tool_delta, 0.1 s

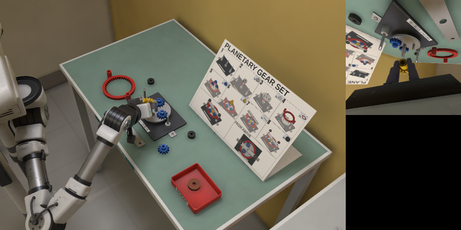R -86 958 865, 34 57 75, -92 37 13, 21. Base. Camera 1932, 0 76 65, 100 0 0

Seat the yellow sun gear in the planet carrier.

R492496493501502457479
